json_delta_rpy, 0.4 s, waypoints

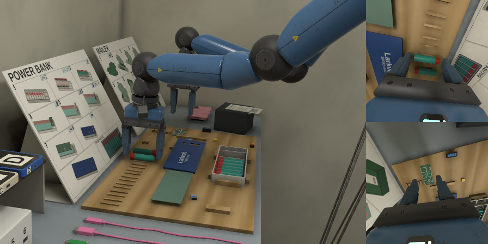R 570 -259 83, 0 0 -100, -100 6 0, 46. L 620 28 34, 0 0 -100, 100 0 0, 78. Base. Camera 359 1089 435, 14 -95 -28, -98 -17 7

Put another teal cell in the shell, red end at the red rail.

{"right": {"position": {"x": 0.2, "y": 0.2, "z": 0.0}, "rotation": {"roll": -0.2, "pitch": -0.1, "yaw": 0.5}}, "left": {"position": {"x": -0.3, "y": 0.1, "z": -0.1}, "rotation": {"roll": 0.2, "pitch": -0.1, "yaw": 0.3}, "grip": 0.64}, "base": {"forward": 0.2, "left": 0.0, "turn_left": 0.0}}
